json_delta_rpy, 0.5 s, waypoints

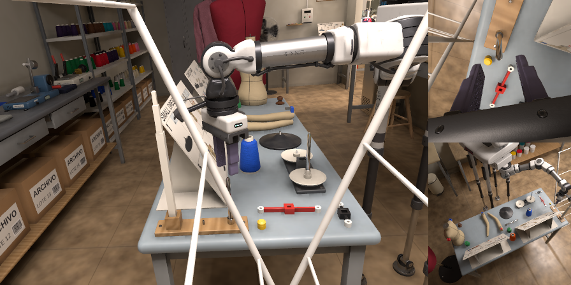R 834 181 167, -1 0 -100, 24 -97 0, 40. Base. Camera 998 752 467, -22 -90 -38, -96 27 -8

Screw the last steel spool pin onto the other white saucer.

{"arm": {"position": {"x": 0.3, "y": 2.3, "z": -35.0}, "rotation": {"roll": -0.1, "pitch": -0.4, "yaw": 0.7}}, "base": {"forward": -0.2, "left": -0.1, "turn_left": 0.0}}
